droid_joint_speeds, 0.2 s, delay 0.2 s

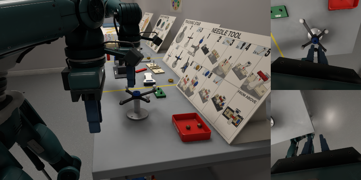R joints 76 71 -74 125 -92 96 -126, 361 -287 147, 0 -1 -100, 0 -100 1, 26. L joints 92 9 -96 86 -87 84 -118, 447 -30 126, -1 -1 -100, -25 -97 1, 12. Torso joints 436. Base. Camera 424 -627 361, 5 91 -40, 100 -7 -4

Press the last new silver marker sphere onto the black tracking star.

[0.00, 0.00, 0.00, 0.00, 0.00, 0.00, 0.00, 0.77, -0.04, -0.16, -0.03, -0.01, -0.03, -0.02, 0.16, 1.00, 0.000, 0.000, 0.000, 0.00]
